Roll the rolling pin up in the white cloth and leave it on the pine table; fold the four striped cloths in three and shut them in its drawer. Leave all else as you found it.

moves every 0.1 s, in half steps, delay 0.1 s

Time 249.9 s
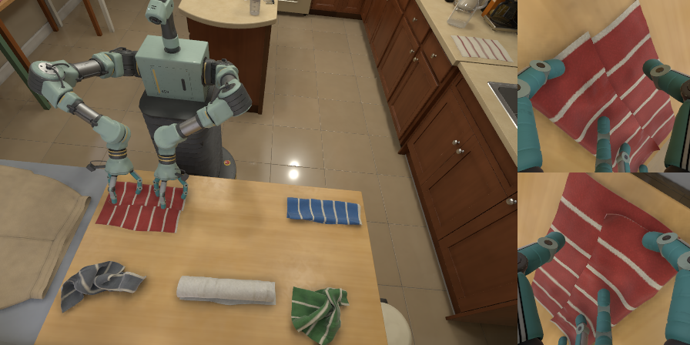C555 R387737387496585447507553585095t500444647i548528647m452528647e334657449 L431737383496585447494447416096t500556647i548472647m452472647e493656436

R500506504 L502506504
R499502506 L501502506
R501502510 L503502510
R500502514i501502500 L502502514
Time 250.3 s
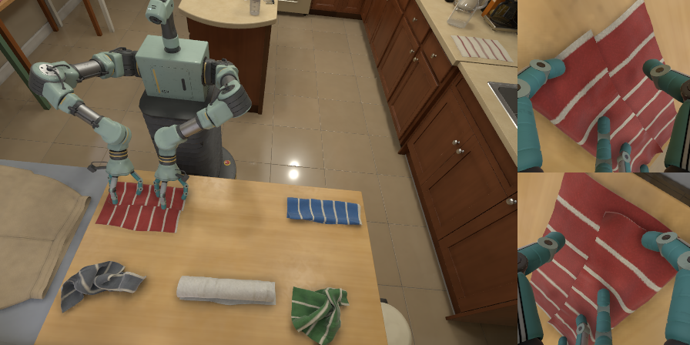C555 R387738387496585447507553584095t500444647i548527647m452527647e334657449 L431738384496585447494447416096t500556647i548473647m451472647e493656436

R502502518i501503500 L502500518
R502500520m499502500 L502500520i500497500
R502500522i501504500 L502500522i500497500
R501500524i501505500 L502500522i500497499
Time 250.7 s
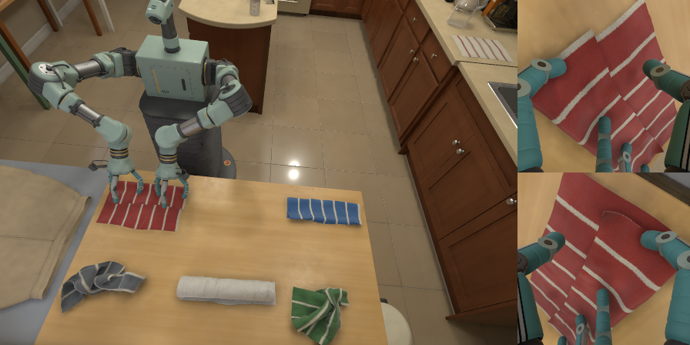C555 R387739389496585447507553584094t500444647i548526647m452527646e333657450 L431738386496585447494447416095t500556647i548474647m451473647e493656436

R501502524m499503501 L503500525i500496499m500498499
R501502526i501505500 L503500527
R501502528i501505500m500503500 L503500528m500497500e502494502
R503502530i501506500 L503500528i501496500m500497500e500494502
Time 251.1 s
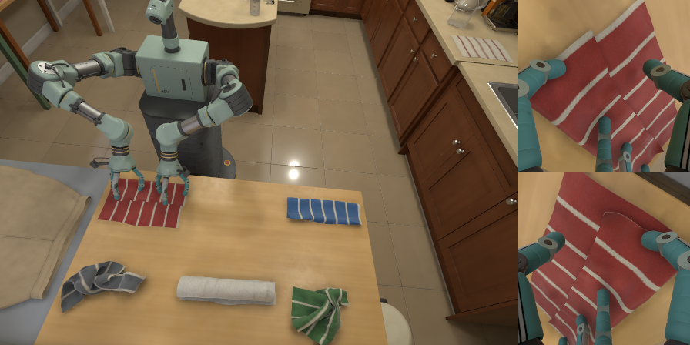C555 R387738392496585447507553584095t500444647i548526647m451527647e333656450 L432739389496585447494447416095t500556647i548473646m452473646e494655437

R502502532 L503500528e500494502
R502502532 L503500530e502496502
R502502534m499503500 L502500532e502498502
R502502534i502506500e500494504 L504500535e504498502
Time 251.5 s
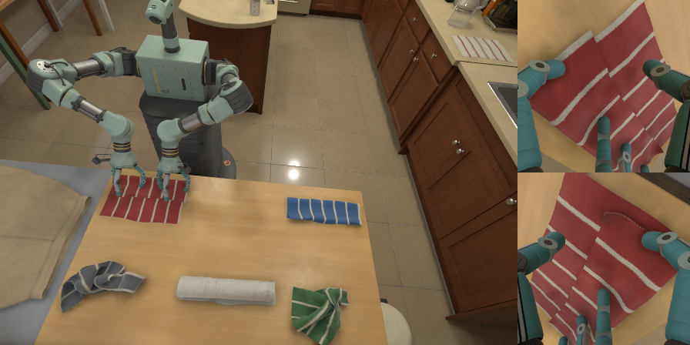C555 R387738396496585447507553584095t500444647i548527647m452528647e332655451 L432738393496585447494447416095t500556647i548472646m452472646e494654437

R502502536e500494504 L504500537e502498500
R502502538e500494504 L504500539i501496501e502496500
R501502540e498496502 L503500541e502496502
R501504542i501506500e498498502 L503500541m499498501e500496502
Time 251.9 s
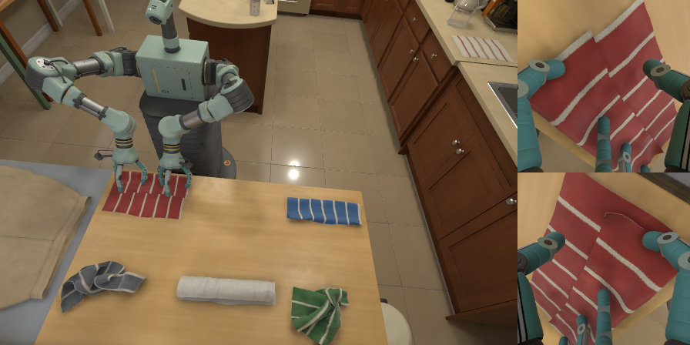C555 R388738401496585447506553584096t500444647i548528647m452528647e332654452 L432738398496585447494447416096t500556647i548472646m452472646e494652438

R501504544 L503502543e500496502
R501504544 L503502543i501496500
R501504540 L503502541m499498500
R502502534 L502502534
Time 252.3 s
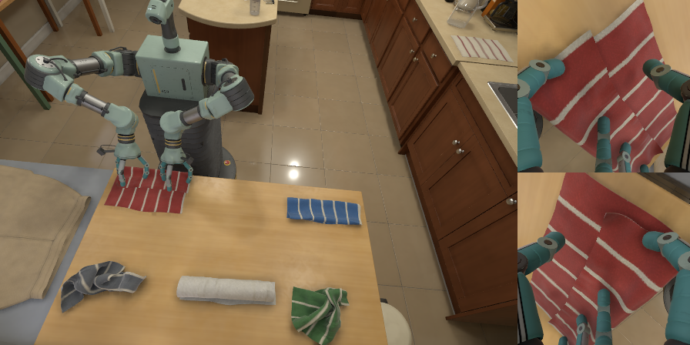C555 R388738408496585447506553584096t500444647i548528647m452528647e332652453 L433738405496584447494447416096t500556647i549472647m452472647e494651439

R501502524
hold
Ri502506500 L501502506
hold
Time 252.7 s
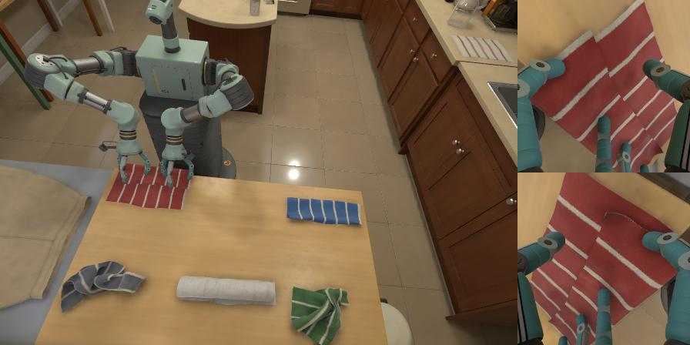C555 R389738411496585447506553584096t500444647i548528647m452528647e332652453 L433738408496585447494447416096t500556647i549472647m451472647e494650439

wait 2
R500496504 L502494504
R500488504 L500486504m499497500
R500478504m499502499 L500476504i501495500
R500468504m500500499 L500466502
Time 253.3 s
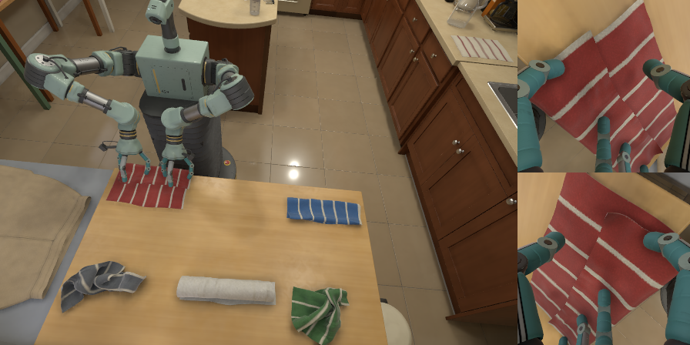C555 R389738412496585447506553585097t500444647i549530647m451529647e332651453 L433738408497585447494447415097t500556647i549471647m451471647e494650439

R500464504i501500500m500498500 L500464502i500501500m500501500
R500468504i499496500 L502468504i499504500m501502500
R499478506i499495500 L501476508
R500486514 L502484514
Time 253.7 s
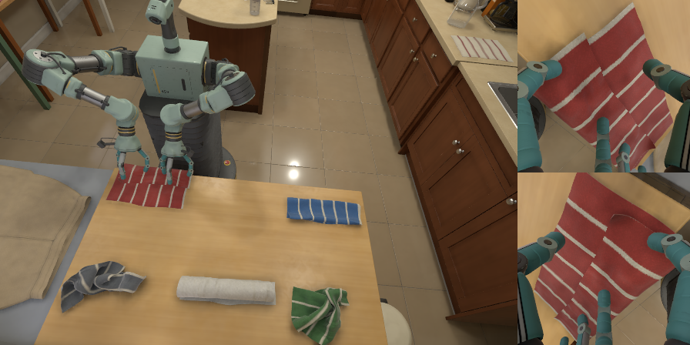C555 R388733412496585447507553584099t500444647i550532647m451529646e331649455 L433733408496585447494447416098t500556647i549469647m451471647e495647441

R502492532i499498500 L502492532
R504494553e506486505 L504496553e495488506
R506496569e508484505 L504498569e491486505
R506500573e512486501 L506500573e489486505
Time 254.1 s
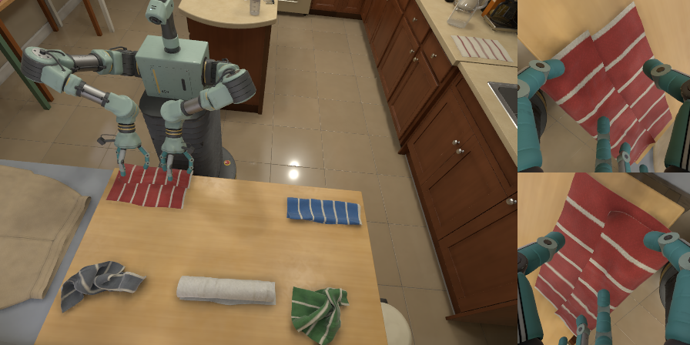C555 R389732417496585447507553584097t500444647i549529647m451528647e331646456 L433732413496585447494447416096t500556647i548472647m451472647e495645443

R507510565 L505510563
R505522549 L505522549
R504536533 L502536532
R502548520500500500500 L502546520
